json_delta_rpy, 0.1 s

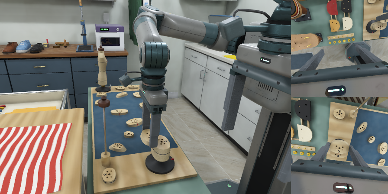R 574 65 139, 1 0 -100, -1 -100 0, 78. L 474 353 297, 0 0 -100, 0 -100 0, 128. Base. Camera 741 579 509, -25 -88 -40, -96 26 3

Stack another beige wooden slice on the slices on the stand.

{"right": {"position": {"x": -7.9, "y": 0.0, "z": -5.6}, "grip": 0.58}, "left": {"position": {"x": -0.4, "y": 0.1, "z": 0.1}}}
